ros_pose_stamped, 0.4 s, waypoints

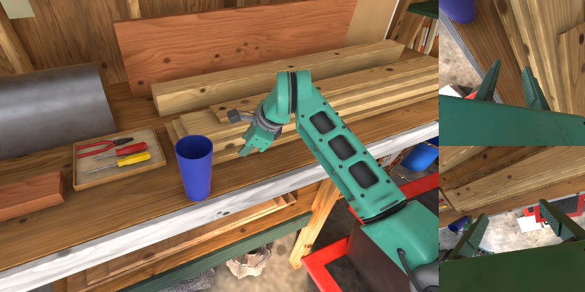R 608 28 1555, 8 13 -99, 22 -97 -11, 104. L 387 424 1189, 38 27 -89, 89 -37 27, 42. Camera -116 552 1649, 74 -9 -67, -12 -99 0
right_pose: {position: {x: 0.6082, y: 0.0279, z: 1.5546}, orientation: {x: -0.991, y: -0.110, z: -0.049, w: 0.059}}
right_gripper: {position: 0.1040}
left_pose: {position: {x: 0.3866, y: 0.4236, z: 1.1885}, orientation: {x: 0.791, y: 0.563, z: 0.239, w: 0.001}}
left_gripper: {position: 0.0420}

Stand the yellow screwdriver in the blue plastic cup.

right_pose: {position: {x: 0.6080, y: 0.0283, z: 1.5546}, orientation: {x: -0.991, y: -0.112, z: -0.048, w: 0.059}}
left_pose: {position: {x: 0.4331, y: 0.4787, z: 1.2185}, orientation: {x: 0.916, y: 0.327, z: 0.203, w: -0.117}}
